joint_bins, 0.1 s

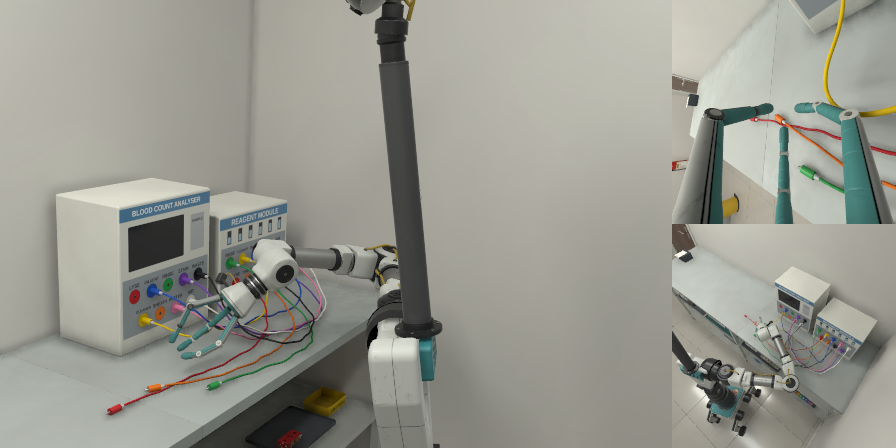R joints 94 84 -73 126 -95 48 13, 575 -202 979, 67 42 -61, -51 -33 -79, 38, tips 0 -25 199, 22 13 199, -22 13 200. Torso joints 222. Base. Camera -2 1280 1660, 15 -96 -23, -98 -17 6

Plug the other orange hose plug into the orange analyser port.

123 126 126 125 136 124 113 55 128 128 128 128 128 128 128 128 128 128 128 128 128
